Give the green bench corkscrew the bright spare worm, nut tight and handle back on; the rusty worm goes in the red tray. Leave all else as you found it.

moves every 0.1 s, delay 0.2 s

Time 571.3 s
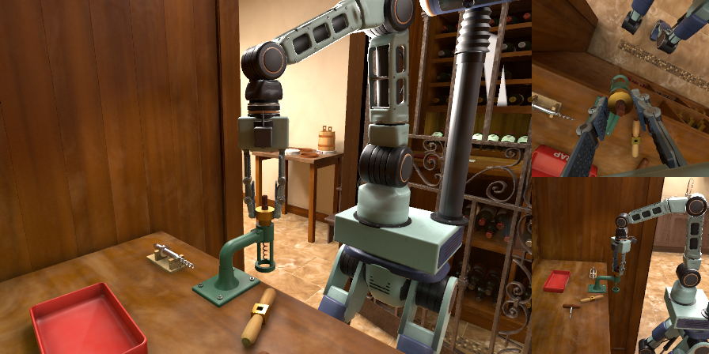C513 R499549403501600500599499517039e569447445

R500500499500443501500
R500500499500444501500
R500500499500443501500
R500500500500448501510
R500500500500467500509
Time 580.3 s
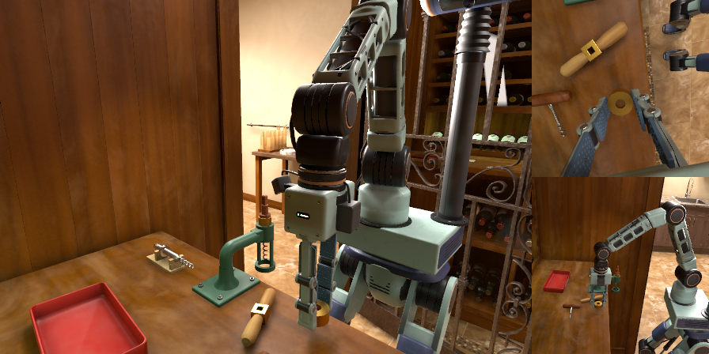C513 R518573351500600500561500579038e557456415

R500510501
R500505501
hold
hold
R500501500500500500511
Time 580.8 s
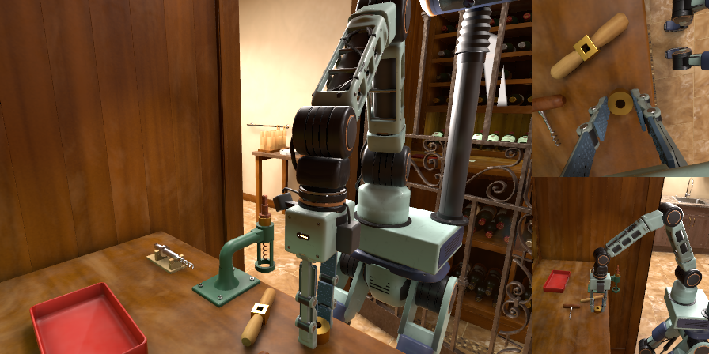C513 R518577351500600500561500579038e556457414

R500500500
hold
hold
hold
R500499500
hold
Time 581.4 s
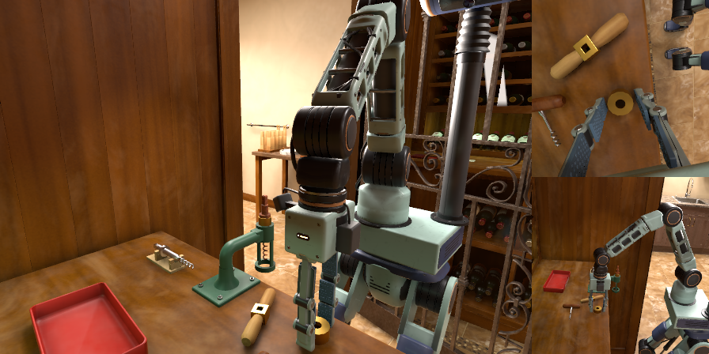C513 R518577351500600500561500579049e556457414

hold
hold
R500486501
R499471503499502499500
R496462511494506497500
R493462519491511495500
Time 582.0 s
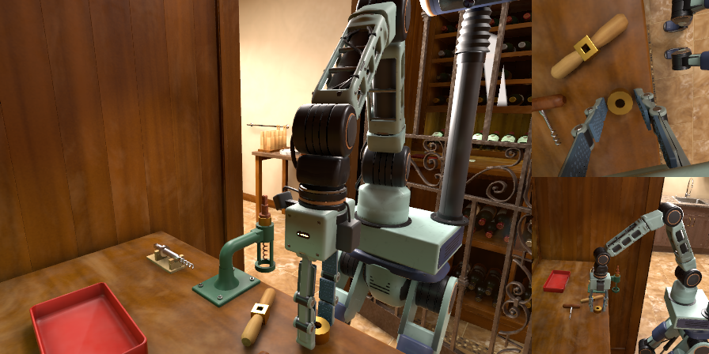C513 R518573351500600500562500579050e557455417

R492464525489513494500
R492467524488514494500
R491469525488514494500
R492472525489514494500
R491474527489514494500
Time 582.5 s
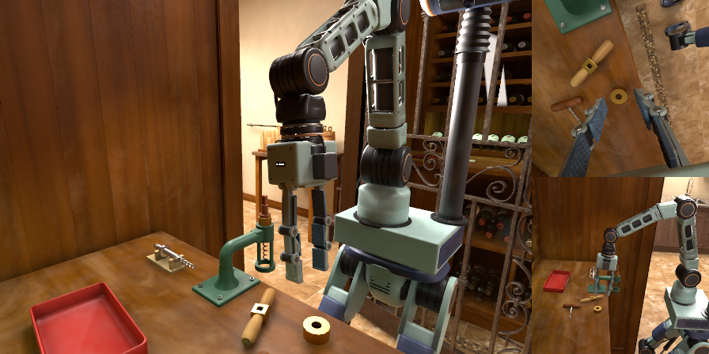C513 R514553362506598480578508563050e565448437

R491477527489513494500
R494487517493508496500
R497496506
hold
R499499503500502499497
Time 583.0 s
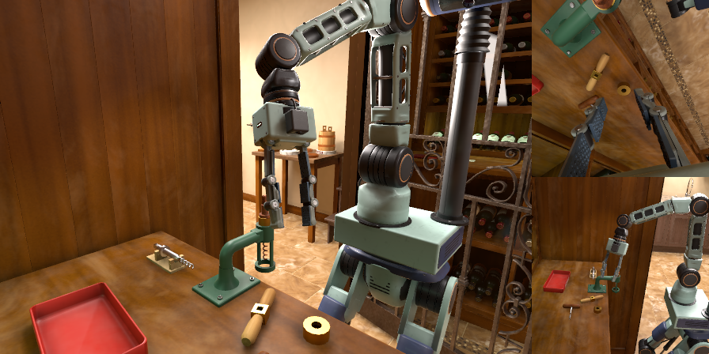C513 R510542374509592461589510544050e572446447

R495492516495507497500
R492487524491510496500e510499518
R494491517494507497500e506500514
Re500500506
hold
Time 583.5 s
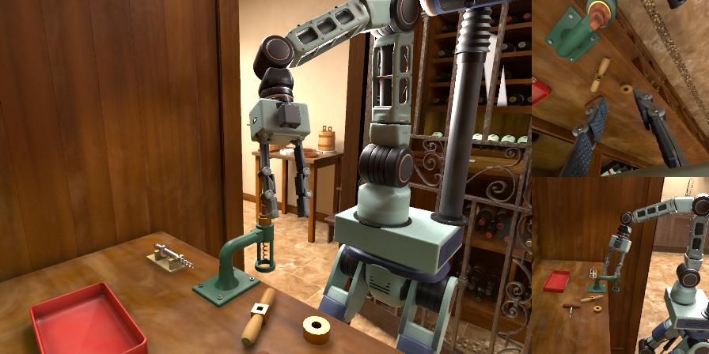C513 R508539381508588453594509533047e575446452

R498498506498502499500
R493493521493508497497
R489490533489512495495
R487491538488514494500
R486493536489514494500
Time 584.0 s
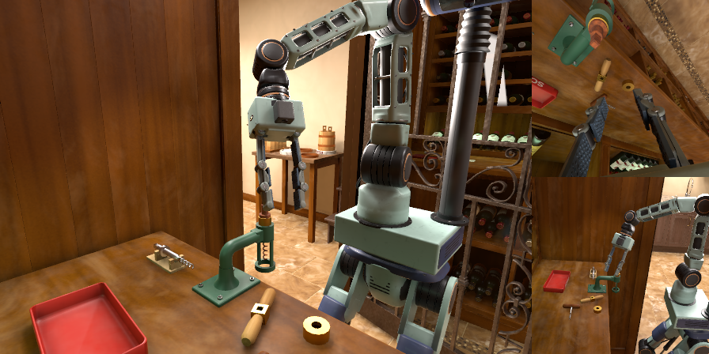C513 R505537388507583445597507523042e577446456

R488495533490512495500
R490502528492510496496
R493514521494508497500
R495523513497505498500
R497524505499502499500
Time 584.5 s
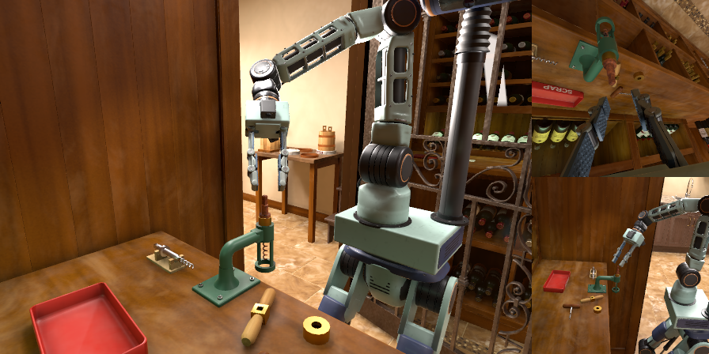C513 R500537405500571430600501500037e578446458

R499521501
R501516500
R500509500
R500504500
hold
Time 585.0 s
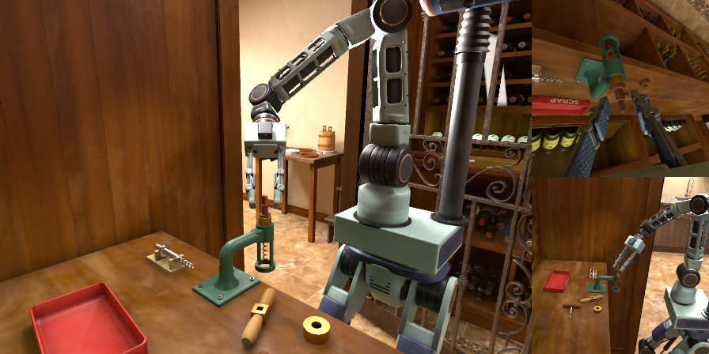C513 R499546406499570429600500499037e572446453

hold
hold
R500499498
R500499498500500500462
hold
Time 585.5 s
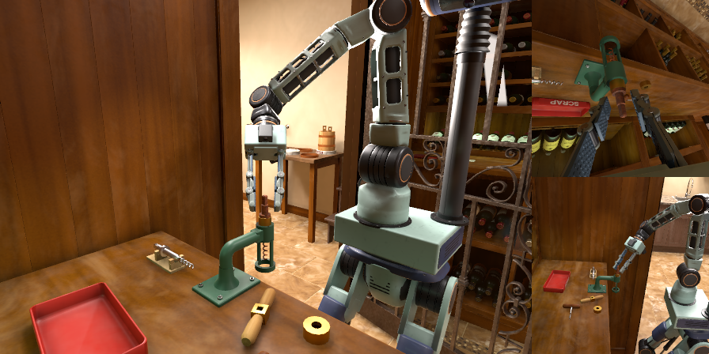C513 R499547406499571429600500499037e572446453

hold
hold
hold
hold
hold
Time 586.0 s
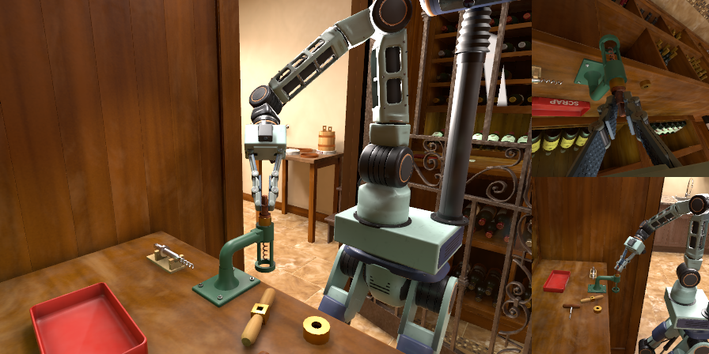C513 R499546405499571429600500498013e572446453

hold
R500493500
R500479500
R501463501
R501451501
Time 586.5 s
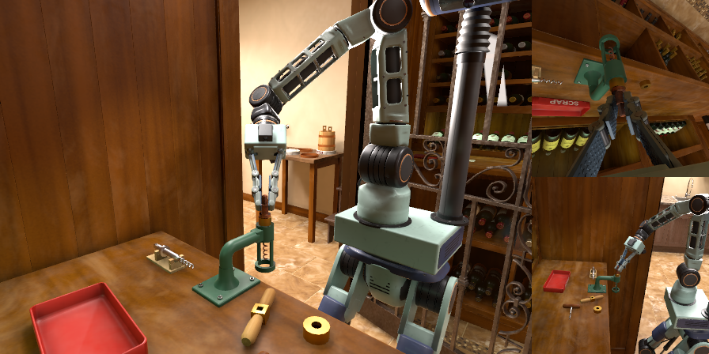C513 R499543405499571429600500498013e574446455

R500446500e523503524
R500448500
R496457495502498501500
R489473486507495504500
R482489477511493507500
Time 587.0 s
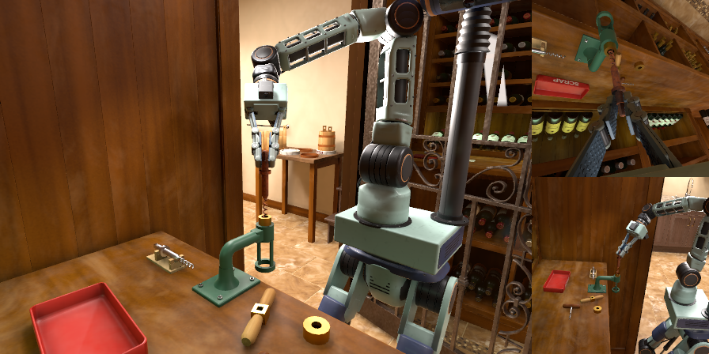C513 R499518406499572430600500499013e585448465

R478501473513492508500
R477506473513491508500
R477509473513491509500
R477509473514491509500
R477508472514491509500
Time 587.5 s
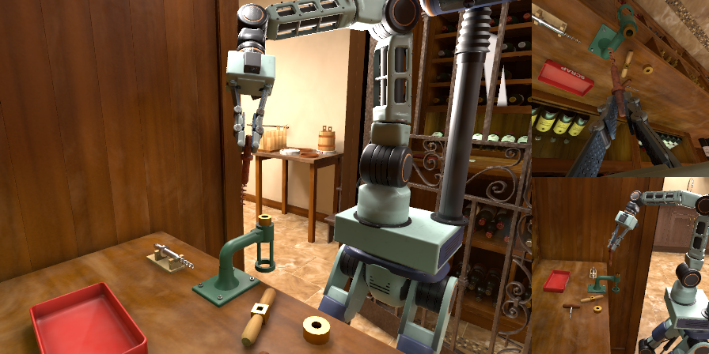C513 R487516392498587450598512517013e573446452

R477509473514492509500
R477510473514492509500
R478511473514491509500
R478513474514491509500
R478515475514491509500e486513462
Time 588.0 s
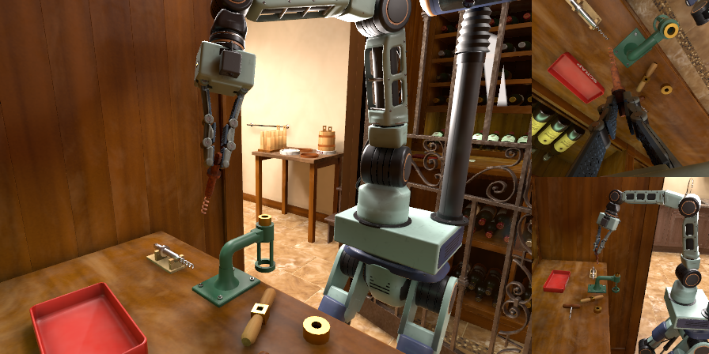C513 R475521377490596475591519538013e561449434

R478517474514491509500e487515461
R479520474514491509500
R479522476514491510500
R480524477514491509500
R480526477514491509500
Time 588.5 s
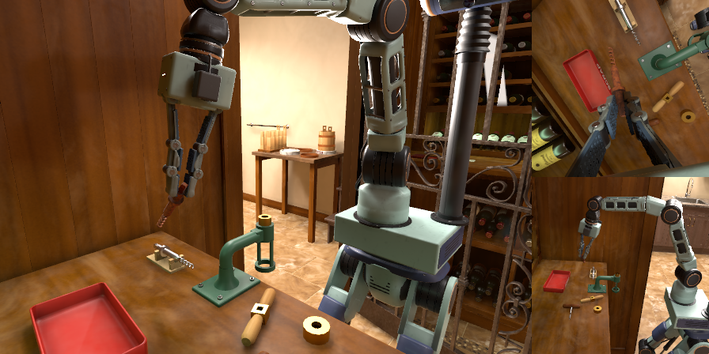C513 R464530365478598497580520556013e552458413

R480530477514491509500
R481532478514491509500
R481533478515491509500
R481534478515490509500
R481535478514490509500
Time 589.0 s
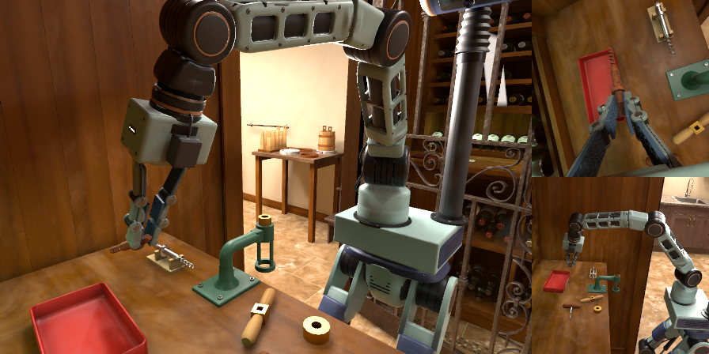C513 R452548352461590520565512575013e547473394

R481533478513491509500
R484528481512492508500
R488522486510494506500
R493512492505496504500
R497504497
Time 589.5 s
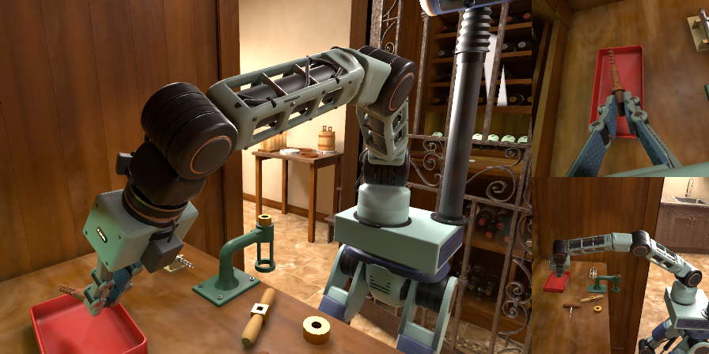C513 R444563342446578532552501585013e543494379

hold
R500499500500500500500
hold
hold
R500509500500499501500
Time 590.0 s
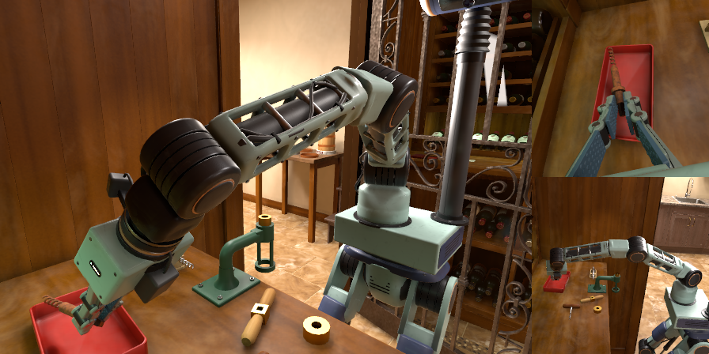C513 R442565341444576533550500586013e543495378

R500519500501498501500
R500522500501498500500
R500518499500499500500e503507495
R500513500
R500509500
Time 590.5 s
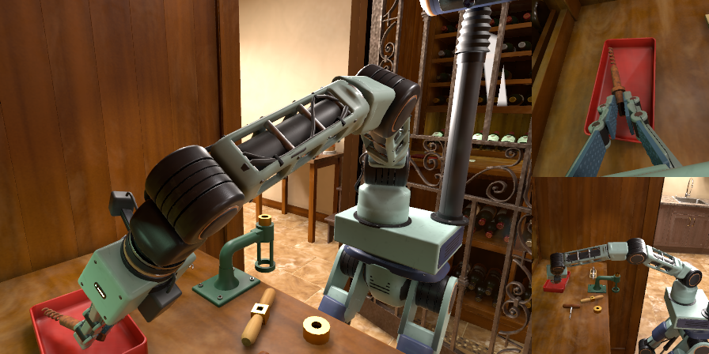C513 R442573341443575532548500587013e544497377

R500505500
hold
hold
R501501500500500499512
R501500500
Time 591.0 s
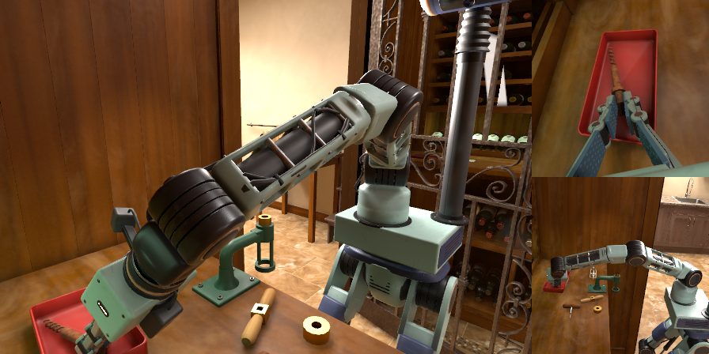C513 R442576341442575532548500587013e544499376

hold
hold
hold
hold
hold
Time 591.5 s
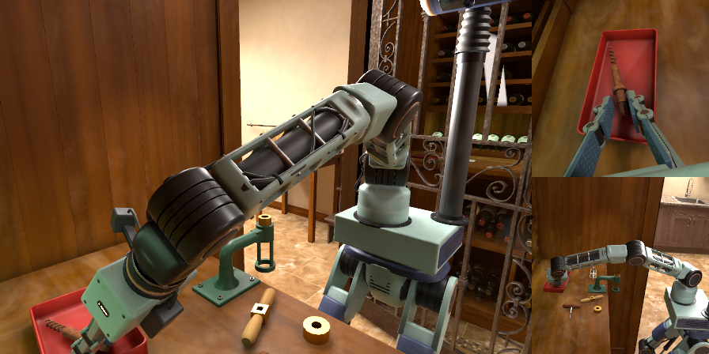C513 R442576341443575532548500588025e544498376

hold
R500486500
R500473503499500500500
R498469518497501496500
R497475534495503492500
